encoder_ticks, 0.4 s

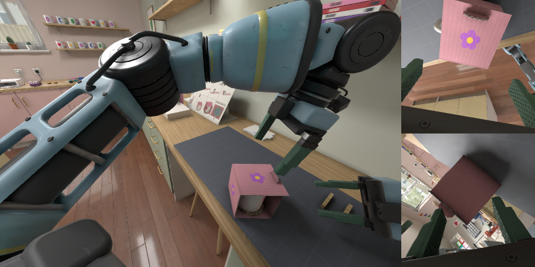R joints -47 131 65 93 -7 51 -152, 539 -119 949, -8 93 -36, -50 -35 -79, 60. L joints 150 3 -98 67 118 -112 3, 503 30 1070, -13 26 -96, -88 -48 -1, 110. Torso joints 339. Base. Camera 214 45 1262, 74 43 -52, 50 -87 0
1517,3541,2788,3101,1968,2628,317,60,3753,2078,938,2810,3395,769,2078,110,339,0,0,2048

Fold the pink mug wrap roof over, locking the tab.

1517,3541,2788,3101,1968,2628,318,60,3759,2092,944,2826,3400,761,2084,110,339,0,0,2048
